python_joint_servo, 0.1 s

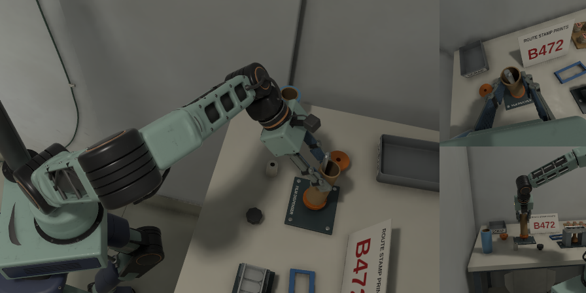R joints -128 -41 -98 118 -91 64 -82, 585 -13 144, 57 -30 -76, -44 -90 3, 42. Torso joints 295. Base. Camera 295 -575 1116, 7 56 -83, 99 -12 -1
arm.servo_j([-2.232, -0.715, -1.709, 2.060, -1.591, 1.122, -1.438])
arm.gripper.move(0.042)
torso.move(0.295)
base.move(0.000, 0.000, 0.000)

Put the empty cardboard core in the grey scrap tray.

arm.servo_j([-2.071, -0.716, -1.630, 2.199, -1.749, 1.012, -1.243])
arm.gripper.move(0.040)
